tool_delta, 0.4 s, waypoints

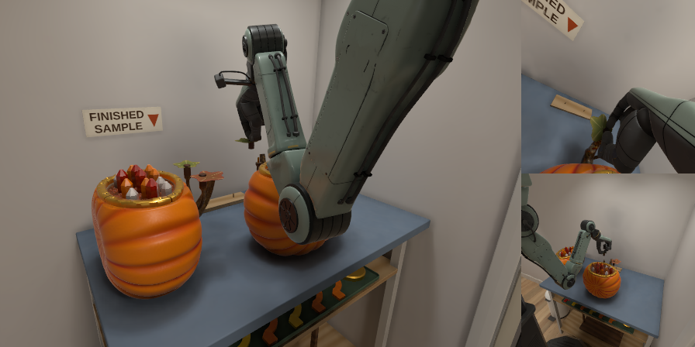R -18 162 768, 13 99 9, -28 -5 96, 1, tips 23 40 128, 25 68 130, 8 54 76, -13 51 67. Base. Camera 414, 1 31 95, 100 -2 0

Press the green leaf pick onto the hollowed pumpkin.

R490498507500499500499t501506497i501495498m500500500r500500500 B500500500
